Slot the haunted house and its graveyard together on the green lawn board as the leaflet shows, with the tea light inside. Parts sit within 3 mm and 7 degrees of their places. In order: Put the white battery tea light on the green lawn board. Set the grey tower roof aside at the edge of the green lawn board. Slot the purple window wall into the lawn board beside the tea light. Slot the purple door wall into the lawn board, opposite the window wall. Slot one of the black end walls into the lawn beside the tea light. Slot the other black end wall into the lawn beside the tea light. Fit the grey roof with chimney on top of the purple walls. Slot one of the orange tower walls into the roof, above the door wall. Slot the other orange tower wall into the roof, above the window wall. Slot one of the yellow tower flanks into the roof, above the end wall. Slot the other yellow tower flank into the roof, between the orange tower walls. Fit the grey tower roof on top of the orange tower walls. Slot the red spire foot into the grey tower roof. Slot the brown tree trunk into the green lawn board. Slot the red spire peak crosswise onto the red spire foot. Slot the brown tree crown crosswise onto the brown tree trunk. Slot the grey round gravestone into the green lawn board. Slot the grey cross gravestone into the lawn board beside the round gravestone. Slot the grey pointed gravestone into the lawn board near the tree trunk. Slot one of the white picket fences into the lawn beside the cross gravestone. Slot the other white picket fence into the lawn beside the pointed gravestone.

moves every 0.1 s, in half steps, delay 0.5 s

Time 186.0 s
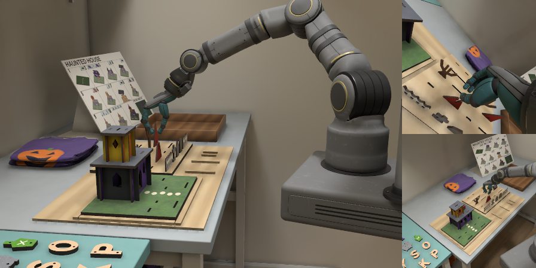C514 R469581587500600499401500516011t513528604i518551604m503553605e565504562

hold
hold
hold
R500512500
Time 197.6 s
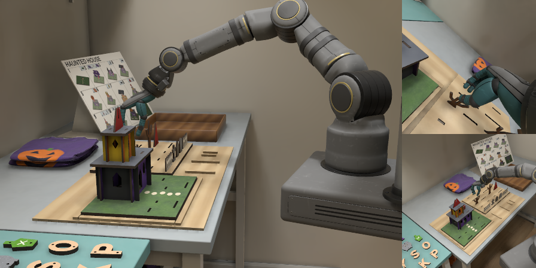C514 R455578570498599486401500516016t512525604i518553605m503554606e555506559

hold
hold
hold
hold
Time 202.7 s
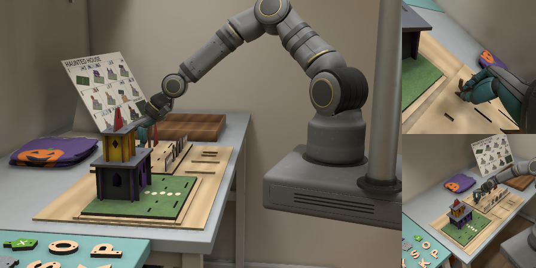C514 R455593571497599486401500516002t512531605i518546606m503545606e547502570

R500490500
hold
hold
hold
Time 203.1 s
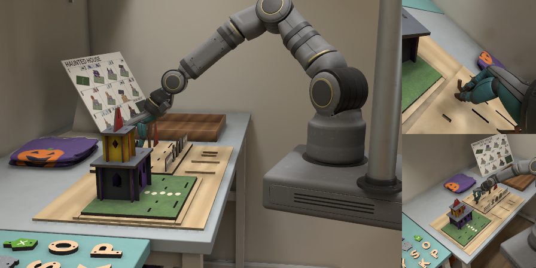C514 R455590571497599486401500516000t513531605i518544606m504545606e548501570

hold
hold
R500500502
hold
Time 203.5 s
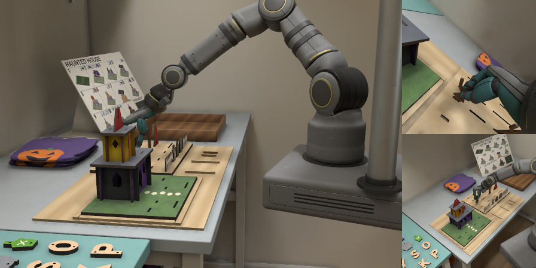C514 R456588571498599486401500516000t513532605i518544606m504544606e549500569

R500500502
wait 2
R502486498
R508472491500500502500
R524462470502500509500
R541462447505500515500
R558464424506498520500
R568466411508498524500
R573466406507496526500
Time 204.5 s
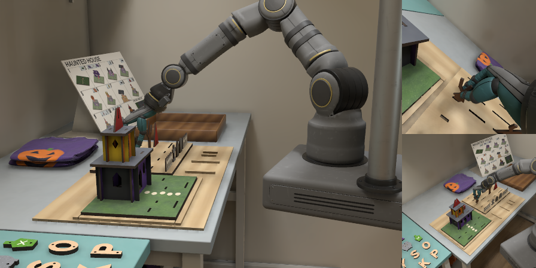C514 R456587571497599486401500516000t513532605i518544606m504544606e549500569

R573474408508496524500
R562506420504498519500
R546540440504498513500
R525562466
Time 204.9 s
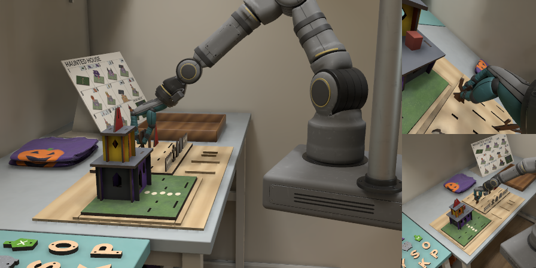C514 R463580561487599490402489515000t513532605i518544606m504544606e556491561

R511564488
R504554499500500500500
R504536501
R504518501
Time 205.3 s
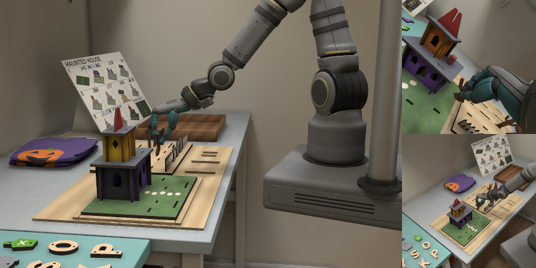C514 R475577544473596494404474513000t513532605i518544606m504544606e566482544

hold
hold
hold
hold
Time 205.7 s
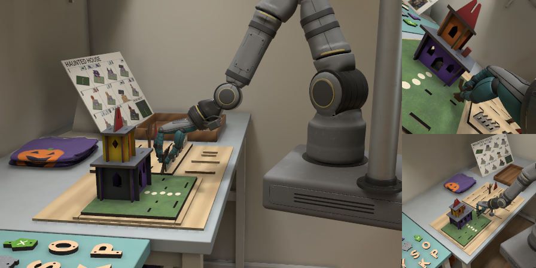C514 R477588542471596494405472513000t513532605i518544606m504544606e559485549

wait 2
R500502502
R500506502500498500500
hold
R500504502
R502502500
R502502500
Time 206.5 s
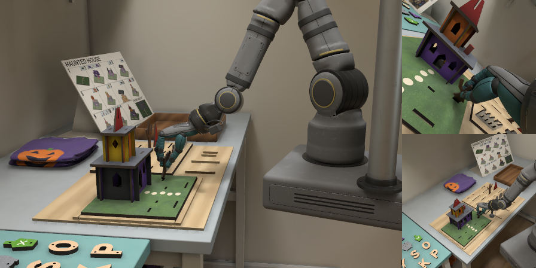C514 R478589542471596494405472513000t513532605i518544606m504544606e557486550

R504502499
hold
R502502500
R500502502
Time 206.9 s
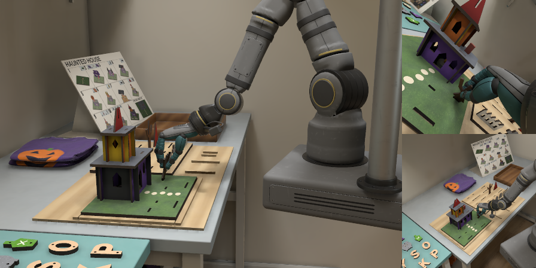C514 R478590542471596494405472512000t513532605i518544606m504544606e557486551

R498502502
hold
hold
hold
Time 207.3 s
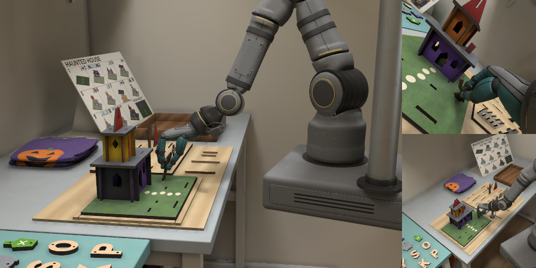C514 R479591541471596494405472512000t513532605i518544606m504544606e557486552

R495500503498500487500
R491500502496502477500
R489500504496502471500
R489502502497500473500
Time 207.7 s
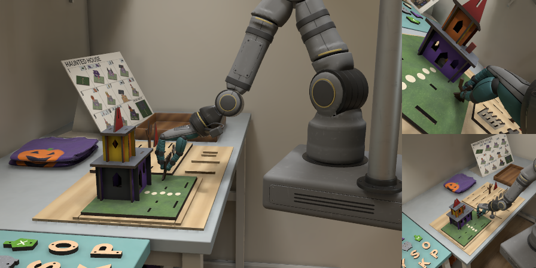C514 R478591542471596494405472512000t513532605i518544606m504544606e556487552

R489502502496500479500
R491504502497500483500m500495497
hold
R498504502t501506498i499496499m500496498
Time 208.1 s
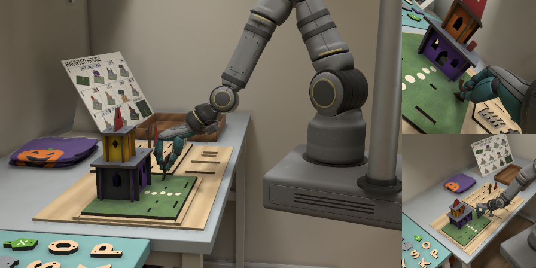C514 R478591542480598493403481513000t513532605i518544606m504544606e556486551

Rt500502500i500499500m500499500
Rt500499500i500501500m500501501
Rt500499500i500502500m500502500
Rt500498500i500504500m500503500
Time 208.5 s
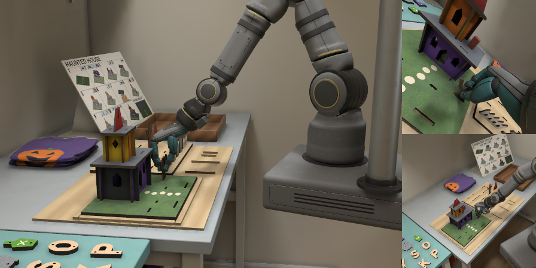C514 R476592542493599491401494513000t513532605i518544606m503544606e555486548

Rt500498500i500503500m501503500
Rt500495500i500506500m501507500
Rt500494499i500507499m500508499
Rt500497499i500505499
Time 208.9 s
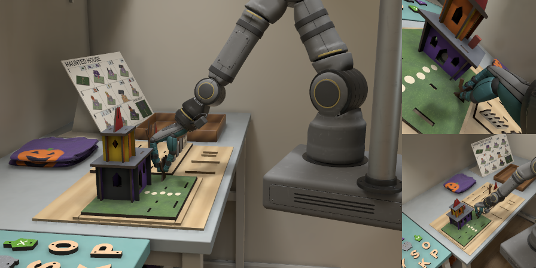C514 R476593542494599491401495513002t513530605i518545606m503544607e554486548

hold
Rm500501500
hold
hold
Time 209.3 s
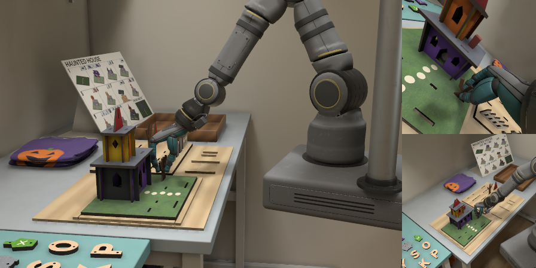C514 R476593542494599491401495513010t513527605i518550606m504549606e554486548

Ri499500500
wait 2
R502482502
R503464505
R503442507
R502432513
R497430538500500498500
R493440570
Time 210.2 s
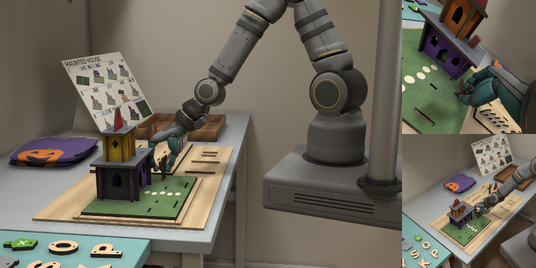C514 R476593542494599491401495513016t513525604i517554605m504554606e554486548

R487458599503502496500
R483476619
R481486627505502497500
R481490631
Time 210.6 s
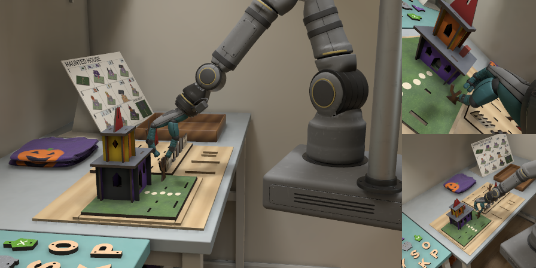C514 R476582543493599491401495513016t513525604i517554605m504554606e561483545

R481490629505502497500
R481492629
R481492629505502497500
R481492629
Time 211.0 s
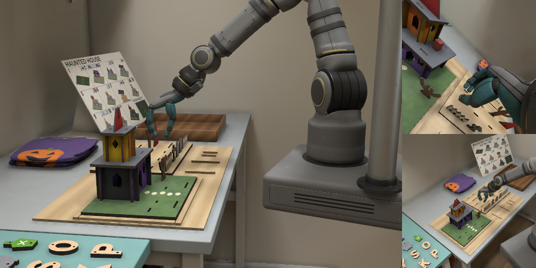C514 R474575561495600493401496514016t513525604i517554605m504554606e566484551

R481490627506502499500
R481490627506502499500
R481490627507502497500
R482494625
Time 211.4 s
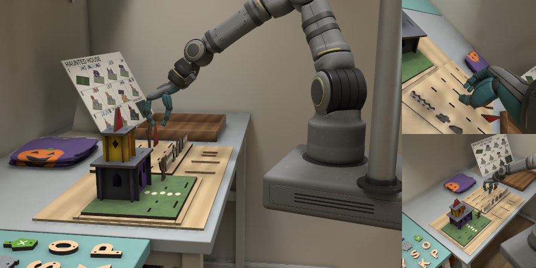C514 R471573585497600495401498514016t513525604i517554605m504554606e564489563

R486512605504502499500
R489532579
R494542544
R497540518
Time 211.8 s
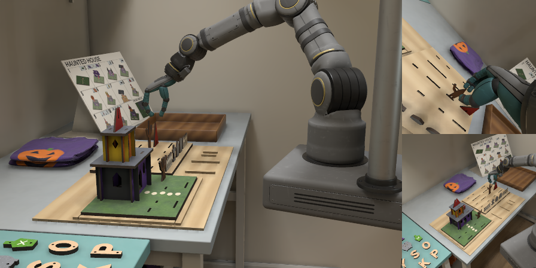C514 R467571609498600498401499515016t513525604i517554605m504554606e561498574

R499524504
R500510500
hold
hold
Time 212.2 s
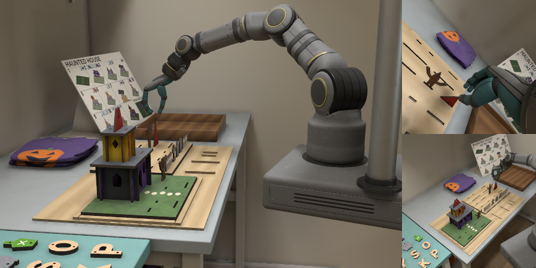C514 R465574627500600499401500516016t513525604i517554605m504554606e554510582

hold
R500510500
R500524500500500498500
R500536500
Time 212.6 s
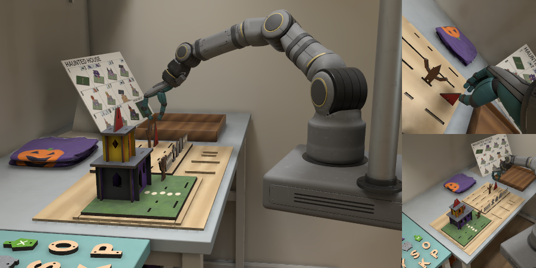C514 R465579628499600500401500516016t513525604i517554605m504554606e553513584

R498540500
R498538500
R500532498
hold
hold
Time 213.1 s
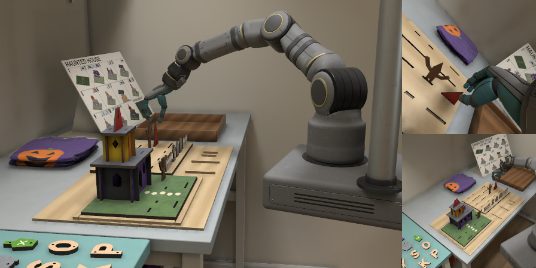C514 R465582628500600500401500516016t513525604i517554605m504554606e553514584

R500500500
Rt500502500i500498500m500496499
Rt500504500i500496500m500494499
Ri500496500
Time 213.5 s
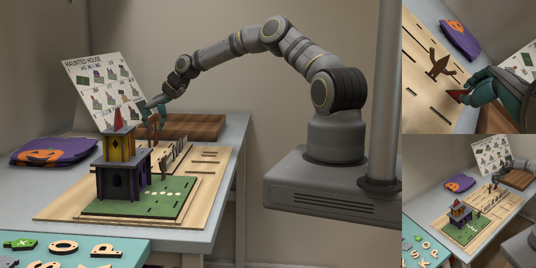C514 R465588628500600500401500516016t513525604i517554605m504554606e552517585

Rt500504500i500495500m500495500
Rt500504500i500495500m500496500
Ri500495500m500496500
Rt500504500i500495500m500496500
Rt500501500i500496500
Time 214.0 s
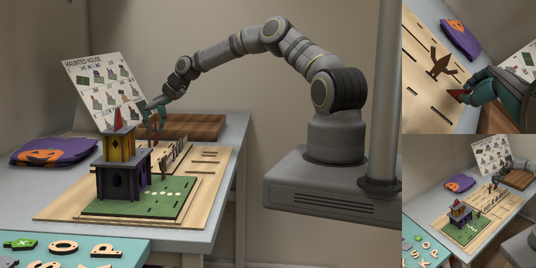C514 R465589628500600500401500516011t513527604i517551605m504550605e552517585

Rt500504499i500498499m500500499
Rt500506498i500497498m500500499
Rt500508497i500497498m500498499
R500490500i500496499
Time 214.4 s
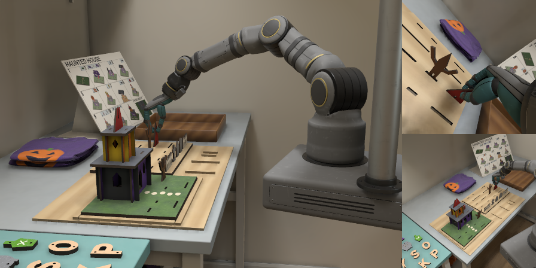C514 R465589628500600500401500516002t513531604i517546605m504546605e552517585

R500478500t500506498m500496499
R500470500i500495499
R500470502
R500480502
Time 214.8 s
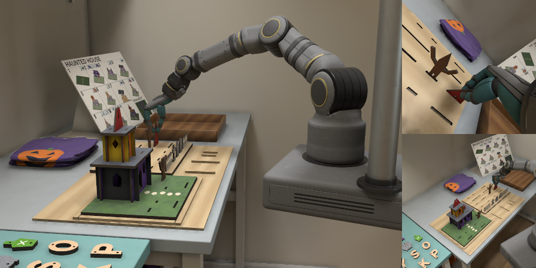C514 R465589628500600500401500516001t513532604i518545605m504546605e552517585

hold
hold
hold
R500484500
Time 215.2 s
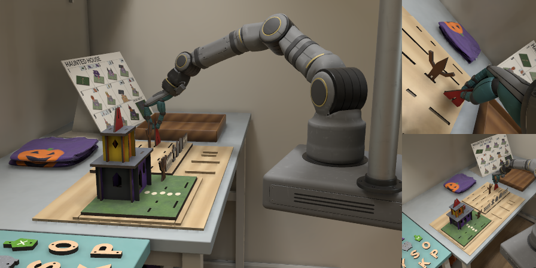C514 R465585628500600500401500516000t513532604i518545606m503545605e552516584

R500464500
R500436500
R502416500
R500396500
R499386494
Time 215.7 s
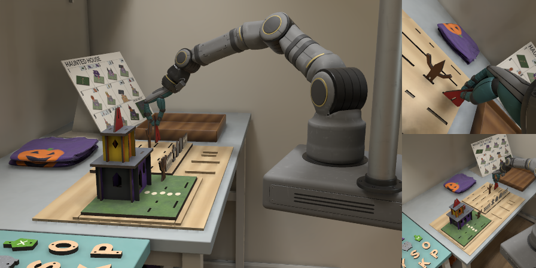C514 R464583628500600500401500516000t513532604i518544606m503545605e553515584

R497392473500492500500
R495410450500482502500
R494438426498470502500t501506499i499495498
R493460411498464502500
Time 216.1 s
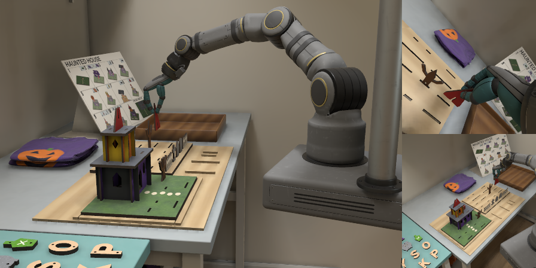C514 R465571628500600500401500516000t513532604i518544606m503545605e553511582

R492472403498458502500
R491474398498458502500
R493474399498456502500
R491474398496456501500
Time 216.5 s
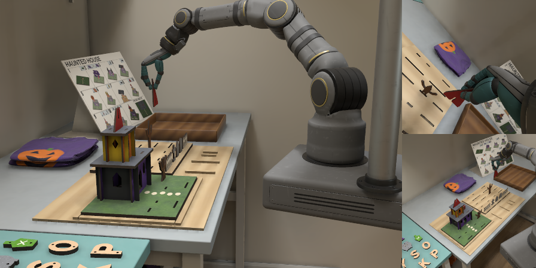C514 R464553622499600500400499509000t513532604i518544606m503545605e554505578

R491474400496456501500
R491476400496458501500
R493476401497458504500
R493474399497458504500
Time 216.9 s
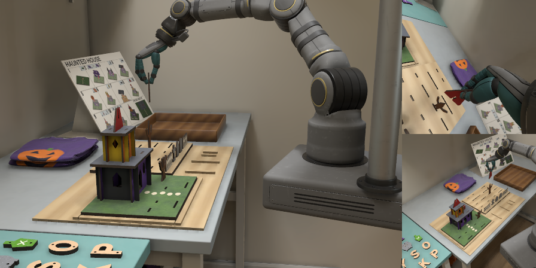C514 R462547604498600499401498483000t513531605i518544606m503544605e557500575

R493474401498456502500
R491474400498458502500
R489476400498458502500
R491476400498458502500
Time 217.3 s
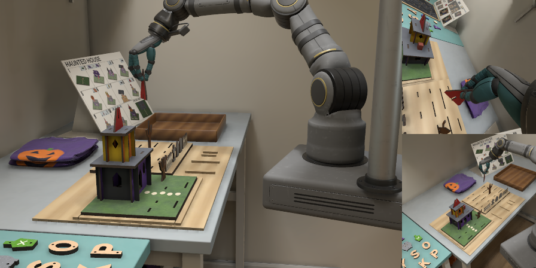C514 R461542585498600497410497457000t513531605i518544606m503544605e557498572

R491474400496456501500e465514491
R493474401495456503500e461516488
R491474400497458504500e456518483
R491474398498458502500e452518474
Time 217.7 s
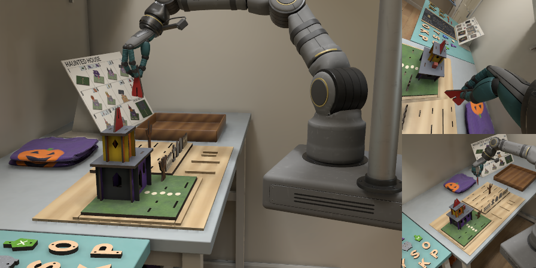C514 R459538567497600495425495434000t513531605i518544606m503544605e554497570

R491474400498458502500
R491476400498458502500
R491476400497458504500
R492482405498460502500
